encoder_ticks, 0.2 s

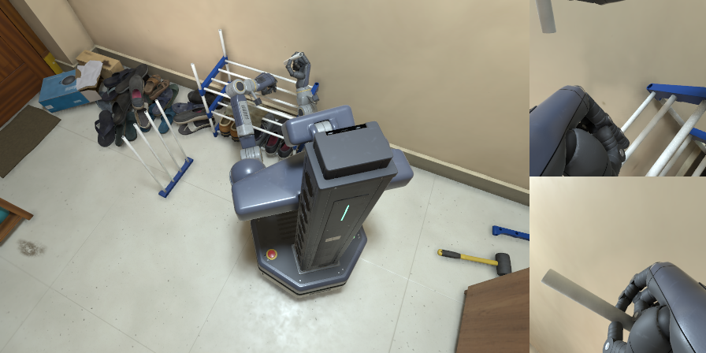R joints -38 29 26 96 -1 11 84, 582 -55 708, 49 63 60, 60 -75 29, 3, tips 17 33 107, 19 56 108, 6 45 63, -10 43 56, -22 42 51. L joints -7 53 7 69 48 -84 -53, 628 7 488, 23 -40 -89, -36 81 -46, 0, tips 21 -44 80, 17 -47 124, 6 -44 74, -10 -40 66, -22 -39 60. Torso joints 20. Base. Camera -416 213 1586, 48 -5 -88, -20 -98 -5
1611,2377,2348,3138,2039,2168,3005,3,17,33,107,19,56,108,6,45,63,-10,43,56,-22,42,51,1970,2655,2131,2836,2597,1089,1444,0,21,-44,80,17,-47,124,6,-44,74,-10,-40,66,-22,-39,60,20,0,0,2048

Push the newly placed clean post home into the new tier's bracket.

1514,2422,2467,3106,2074,2258,2937,0,19,49,97,23,34,92,7,45,63,-11,43,56,-22,42,51,1955,2714,2101,2678,2595,1101,1378,0,21,-44,80,17,-48,125,6,-44,74,-10,-40,66,-22,-39,60,20,0,0,2048
